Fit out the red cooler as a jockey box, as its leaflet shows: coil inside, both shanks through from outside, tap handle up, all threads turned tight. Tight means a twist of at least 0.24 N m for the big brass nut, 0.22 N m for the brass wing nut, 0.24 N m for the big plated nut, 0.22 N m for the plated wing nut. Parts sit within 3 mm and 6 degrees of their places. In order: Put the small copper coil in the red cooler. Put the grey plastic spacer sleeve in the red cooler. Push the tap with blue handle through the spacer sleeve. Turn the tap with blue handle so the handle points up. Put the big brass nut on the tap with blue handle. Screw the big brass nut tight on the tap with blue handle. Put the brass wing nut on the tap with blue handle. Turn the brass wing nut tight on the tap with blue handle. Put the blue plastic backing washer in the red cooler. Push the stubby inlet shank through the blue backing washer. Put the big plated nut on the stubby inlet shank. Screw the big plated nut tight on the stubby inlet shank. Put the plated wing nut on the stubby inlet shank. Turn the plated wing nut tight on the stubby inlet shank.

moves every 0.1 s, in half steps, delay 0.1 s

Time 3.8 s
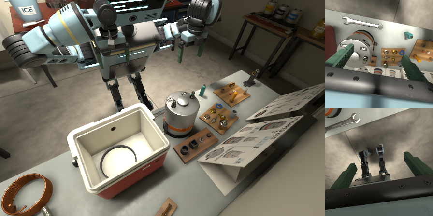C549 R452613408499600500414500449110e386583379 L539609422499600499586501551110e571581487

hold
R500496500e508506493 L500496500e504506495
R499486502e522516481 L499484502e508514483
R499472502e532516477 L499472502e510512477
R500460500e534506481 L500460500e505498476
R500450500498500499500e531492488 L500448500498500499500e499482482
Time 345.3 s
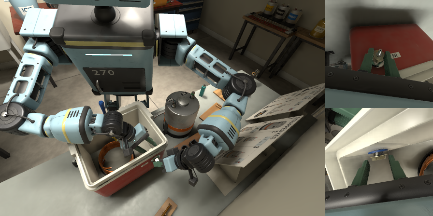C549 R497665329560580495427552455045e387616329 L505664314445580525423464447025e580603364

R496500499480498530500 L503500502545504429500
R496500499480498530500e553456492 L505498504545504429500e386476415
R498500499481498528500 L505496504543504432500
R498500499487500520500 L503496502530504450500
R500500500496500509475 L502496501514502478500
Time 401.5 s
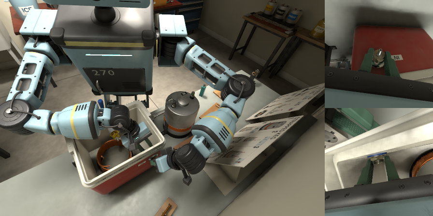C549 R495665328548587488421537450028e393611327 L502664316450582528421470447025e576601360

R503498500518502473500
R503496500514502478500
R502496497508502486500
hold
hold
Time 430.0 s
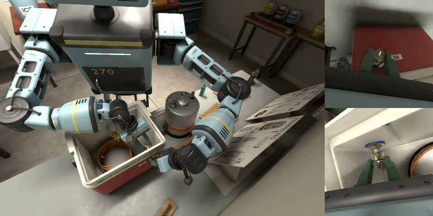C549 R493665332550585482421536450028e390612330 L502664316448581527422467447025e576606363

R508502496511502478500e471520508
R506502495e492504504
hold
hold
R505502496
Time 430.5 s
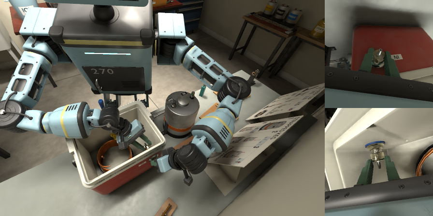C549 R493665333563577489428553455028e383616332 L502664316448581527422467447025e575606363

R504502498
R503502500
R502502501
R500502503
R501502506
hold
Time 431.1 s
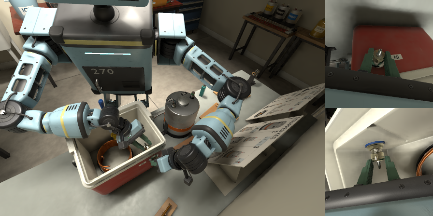C549 R493665333563577489428553455028e382617332 L502664316448581527422467447025e576606363

hold
R500502503502498501516
R500498500
R490478490
R478456483
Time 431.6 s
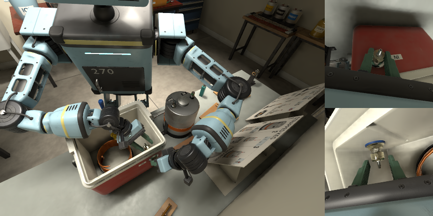C549 R493665333563577489428553455044e383617332 L502664316448581527422467447025e576606363

R472446481
R473448482502498501500
R481468486504492518500
R489488492508488533460e539438482
R497500498506490525460
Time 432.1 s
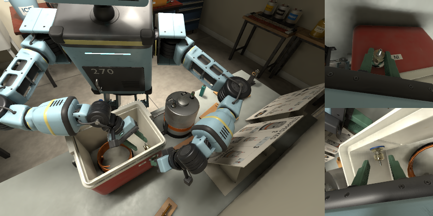C549 R487654328559580492426549454044e378607330 L502664316448581526422467447025e576606363

R499506502503496510461
hold
hold
R502500501
hold
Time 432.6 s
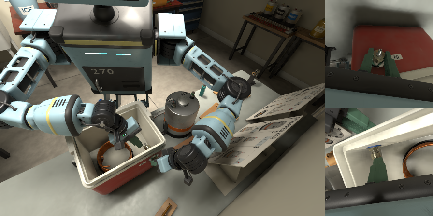C549 R487654328550587496423542452000e383602328 L502664316448581526422467447025e576606363

hold
hold
R517490510
R534480521
R542482527
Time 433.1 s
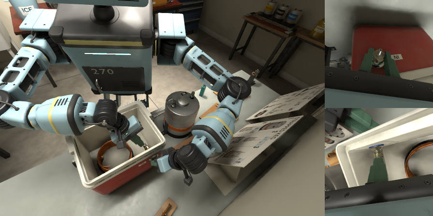C549 R489653329550586497423543452000e384602328 L502664316448581526422467447025e576606363

R539494524
R530516520
R519534514
R500526503
R480510487e481498498
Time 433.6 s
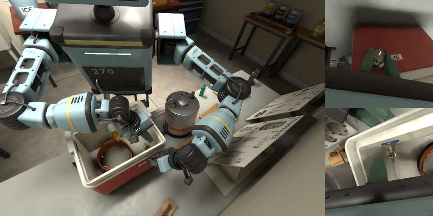C549 R497656335550587497423542452000e394604328 L502664316448581526422467447025e576606363

R462506474502500497500
R454514471506500492500
R458528476510500487500
R467542480509502484500
R486552492509502484500
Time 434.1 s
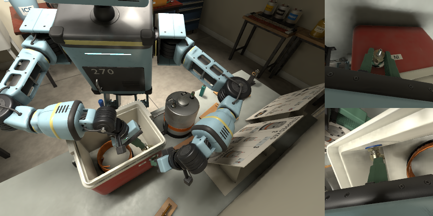C549 R488660329556583501426550455000e382607329 L502664316448581526422467447025e576606363

R505556506508500489500
R516548512506500492500
R514532511e511520506
R503506502e504496498
R489480492496500505500
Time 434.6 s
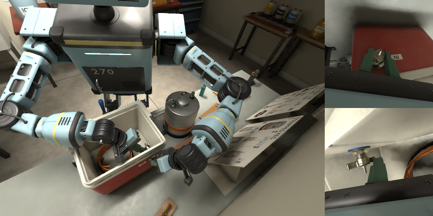C549 R489672330563578504431558458000e379618333 L502664316448581526422467447025e576606363

R476458482493500510500
R473446480492500514500
R487440490491498516500
R509438504490498517500
R533444520490500513500
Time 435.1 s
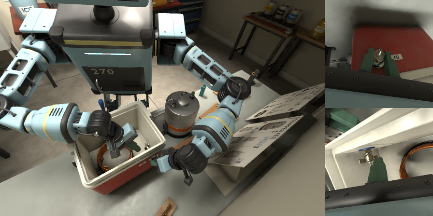C549 R485659326554584499425547454000e378608330 L502664316448581526422467447025e576606363

R544460528495500506500
R547482530e555482496
R544502528
R533518522
R516526515
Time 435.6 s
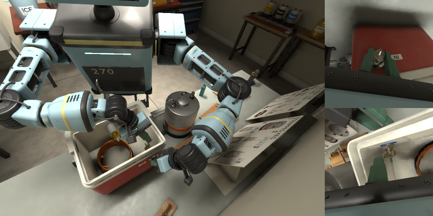C549 R497653334550587497423542452000e392601328 L502664316448581526422467447025e576606363

R496518499500500500500
R478506486
R461508476504500495500
R453518470506500492500
R454534471508502489500
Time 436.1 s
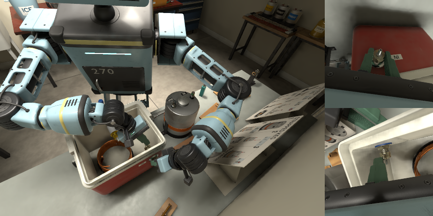C549 R492657331552585498424545453000e389604328 L502664316448581526422467447025e575606363

R467542480509502484500
R485552494509502484500e466542515
R504556505508500489500
R516548512506500492500
R514532511
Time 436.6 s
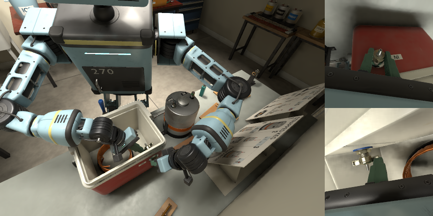C549 R488669329562579504430557457000e378614332 L502664316448581526422467447025e576606363

R502506501499500502500
R489482492496500505500
R476458482494500508500
R473444480492500514500
R487438490491498516500
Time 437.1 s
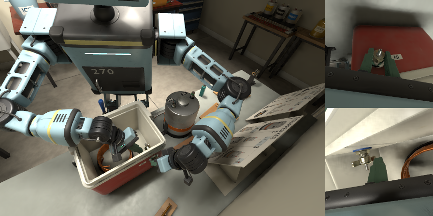C549 R486665327559581502428554456000e378614331 L502664316448581526422467447025e576606363

R512440504491498516500e534440481
R531448518492500514500
R542460527494500508500
R547480530
R546500529
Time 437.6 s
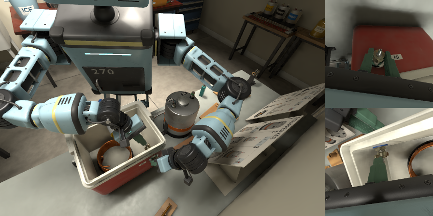C549 R492652330550587496423542452000e387601327 L502664316448581526422467447025e576606363

R532520524
R518526513
R496518499
R478506486
R461508476504500495500
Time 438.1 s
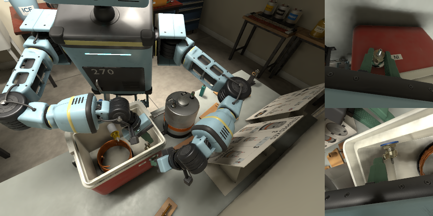C549 R497656333550587497423542452000e394603328 L502664316448581526422467447025e576606363

R453518470506502492500e438514503
R454534471508502489500e438526509
R466542479511500486500e445538514
R485552494511500486500e465546516
R505558506508502489500
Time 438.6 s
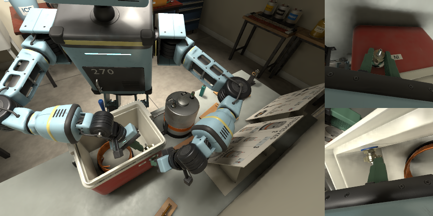C549 R487663327559581502428553456000e380609330 L502664316448581526422467447025e576606363

R516548512504502491500
R516534512502500494500
R510518507
hold
R500500500
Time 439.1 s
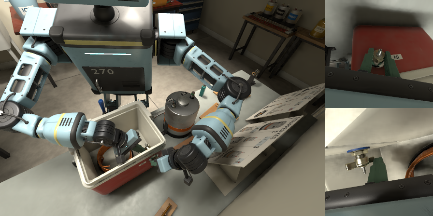C549 R490672330563577505431559458000e379618333 L502664316448581526422467447025e576606363

hold
R498498499
R494488495498500503500
R486476489495500506500
R478462483496500509500
R473450480493500512500
R486444489492498514500e506444485
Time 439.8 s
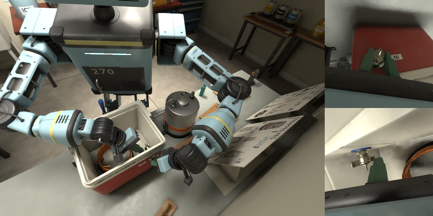C549 R487668328560580503429555457000e378614331 L502664316448581526422467447025e576606363

R503444500489498514500
R512454507490500513500
R511468506496500509500
R506482505498500506500
R502494501499500502500
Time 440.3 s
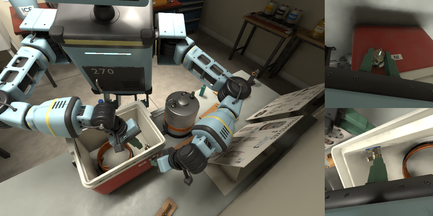C549 R487655327550586497423543452000e383602328 L502664316448581526422467447025e575606363

hold
hold
hold
R517488510
R533480522
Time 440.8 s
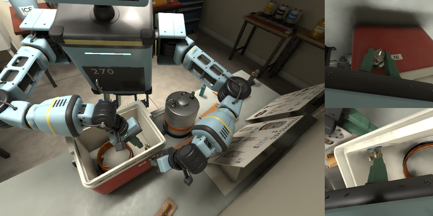C549 R487654327550587497423542452000e383601328 L502664316448581526422467447025e576606363

R541482528
R538496526
R530518523
R520534517e523514502
R499526502
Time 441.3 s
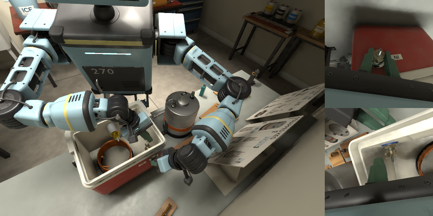C549 R497652333550587497423542452000e393601328 L502664316448581526422467447025e576606363

R480510487
R462508474504500495500
R453516470506500492500
R456532472510502487500
R467542480509502484500
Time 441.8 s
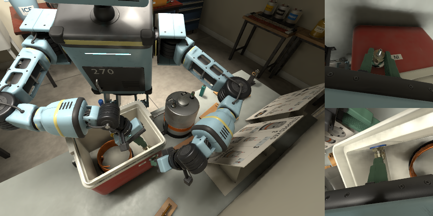C549 R490658329554584499425547453000e386604328 L502664316448581526422467447025e576606363

R486552492508500486500
R505556506508500489500e492542514
R516548512506500492500e506532509
R514532511504500495500
R502506501500500500500
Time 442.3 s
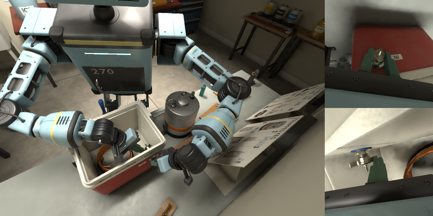C549 R489671329562578505431558457000e379615332 L502664316448581526422467447025e576606363

R489480492496500505500
R476458482493500510500
R473446480492500514500
R488436489491500516500
R509438504490500517500
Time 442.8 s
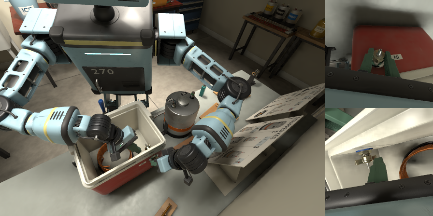C549 R485662326556583501426551455000e377610330 L502664316448581526422467447025e576606363

R530448520490498513500e551450486
R544460528495500506500e557462490
R549482532498500503500
R546500529
R533518522
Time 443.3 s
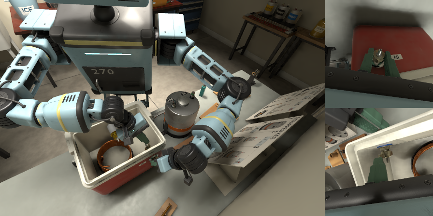C549 R495652332549587496423542452000e390599327 L502664316448581526422467447025e576606363

R516526512
R496518499
R478506486501500498500
R461508476504500495500
R451518468506500492500
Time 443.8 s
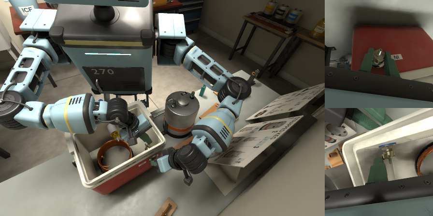C549 R495655332551586497424543452000e392602328 L502664316448581526422467447025e576606363

R456534472510502487500
R467544480511502486500e445536514
R485552494510502487500
R505556506507500488500
R516550512506500492500
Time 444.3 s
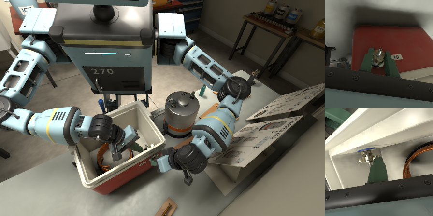C549 R487666328560580503429555457000e379611330 L502664316448581526422467447025e576606363

R514532511504500495500
R502506501500500500500
R489480492496500505500
R476456482493500510500
R471444478490500513500e492444484
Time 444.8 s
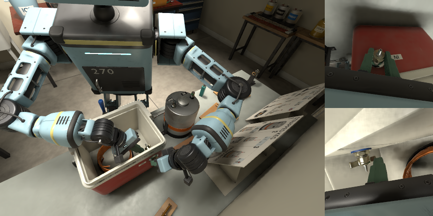C549 R488668328561579503429556457000e379615332 L502664316448581526422467447025e576606363

R488438489491500516500
R511440506490498517500
R533448520490498513500
R542460527494500508500
R547480530
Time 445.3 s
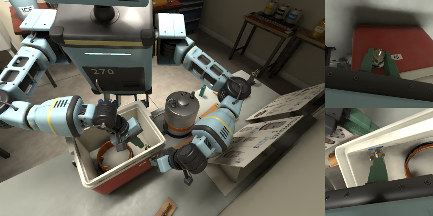C549 R490653328550586497424543452000e384601328 L502664316448581526422467447025e576606363

R546500529
R532520524e536508502
R518526513
R496518499
R478506486501500498500
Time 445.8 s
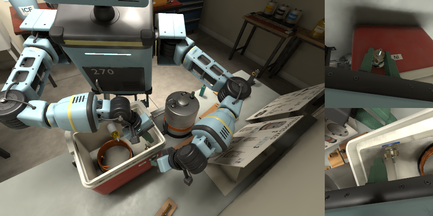C549 R498656334550587496423542452000e395601328 L502664316448581526422467447025e576606363

R461506476504500495500
R453518470506500492500
R454534471508500489500
R466544479511502486500
R486552492511502486500e466542515
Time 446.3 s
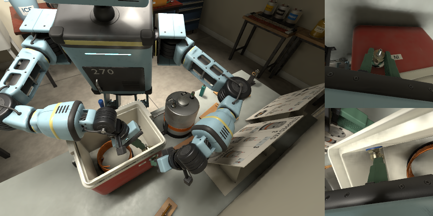C549 R488660328556583501426550454000e383606329 L502664316448581526422467447025e576606363

R505556506507500488500
R516548512504500491500
R516534512504500495500
R510520507
hold
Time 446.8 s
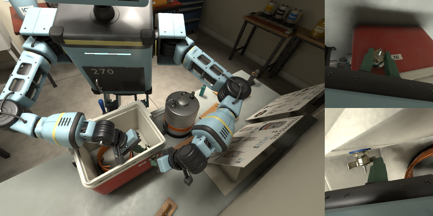C549 R490672329563577505431559458000e379616332 L502664316448581526422467447025e576606363

hold
hold
R494488495499500502500
R486474489496500505500
R476460482494500508500
R472450481493500512500
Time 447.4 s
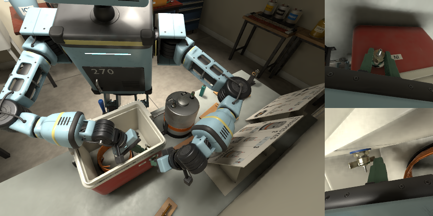C549 R489670328562579504430557457000e379615332 L502664316448581526422467447025e576606363

R487442488491500516500e508442483
R504444501491500516500e525442484
R511454506492500514500
R511466506494498508500
R506482505496498505500
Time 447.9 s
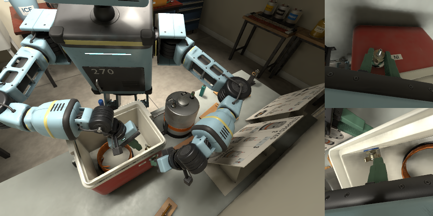C549 R486656326551586497424544453000e382602328 L502664316448581526422467447025e576606363

hold
hold
hold
R519492512
R535484524
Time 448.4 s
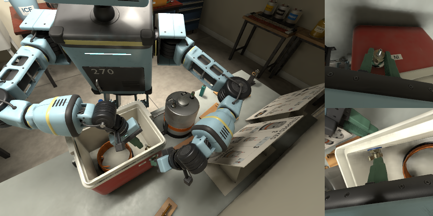C549 R487653326550587497423542452000e384600328 L502664316448581526422467447025e576606363

R541484528
R538496526
R532518521
R521534516e523516502
R500526503e502510501
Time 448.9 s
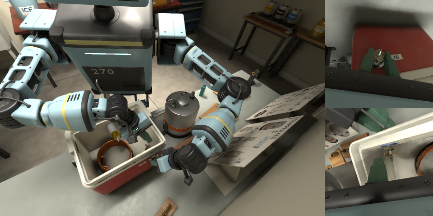C549 R497653333549587497423542452000e394600328 L502664316448581526422467447025e576606363

R480510487e477504500
R462508474504500495500e452508501
R453516470507502490500e438518503
R454534471510502487500
R466544479509500484500
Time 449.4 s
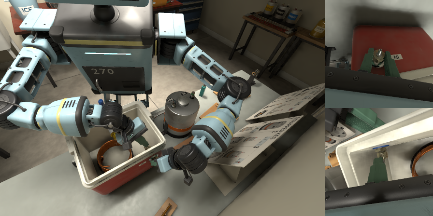C549 R493657330552586498424545453000e386603328 L502664316448581526422467447025e576606363

R486552492508500486500
R505556506508502489500
R518548513506502492500
R514532511
R502506501
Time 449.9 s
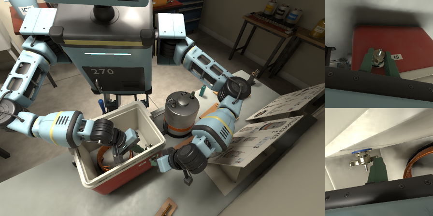C549 R489670328562578504430558458000e379615332 L502664316448581526422467447025e576606363

R489480492496500505500
R476458482493498510500e490454487
R472446481492498514500e491442486
R488438489491500516500e509442484
R511438506491500516500e532444484
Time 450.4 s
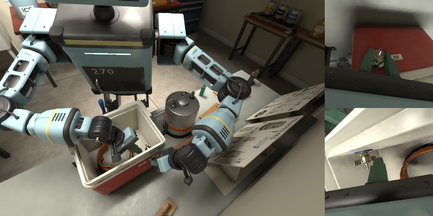C549 R485664326558582501427552455000e378609330 L502664316448581526422467447025e576606363

R531446518492500511500
R544458528494500508500
R549482532
R546502529
R532520521
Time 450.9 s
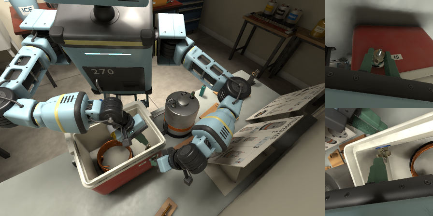C549 R494652330550587496423542452000e390599327 L502664316448581526422467447025e576606363

R516526512
R496518499
R478506486
R461506476504500495500
R453518470506500492500e438514503
